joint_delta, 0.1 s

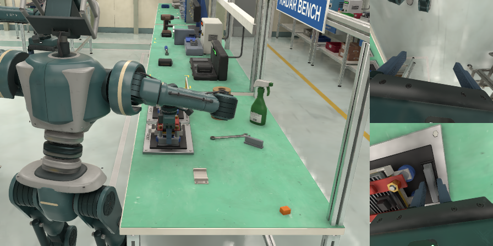R joints 53 72 -70 130 -109 85 132, 327 -280 902, 1 -1 -100, -97 -26 0, 26. L joints -15 127 37 123 -51 84 -132, 328 256 1163, 0 0 -100, 0 100 0, 110. Torso joints 429. Base. Camera -1142 -662 1619, 90 19 -39, 22 -97 3

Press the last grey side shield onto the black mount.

R519506518512529524501500 B500500500
